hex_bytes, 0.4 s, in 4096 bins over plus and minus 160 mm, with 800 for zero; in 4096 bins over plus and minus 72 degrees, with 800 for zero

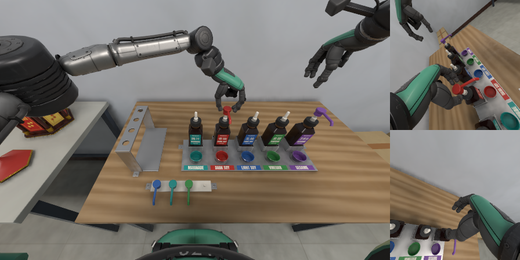R 370 186 393, 0 100 0, 28 0 96, 52, tips 15 13 124, 23 80 126, 6 80 125, -10 40 66, -21 39 60. L 115 282 367, 1 100 -4, -100 1 -3, 34, tips 15 -23 124, 24 -72 126, 7 -71 125, -10 -41 65, -22 -40 58. Base. Head 0 41. Camera 519, 0 73 68, 100 0 0

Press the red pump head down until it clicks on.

80080080080080080074580080080080080080080080080080080080080080080080781376F7EC7C5801A6D8008008008008008008008008008008008007FC80F80E800800800800800
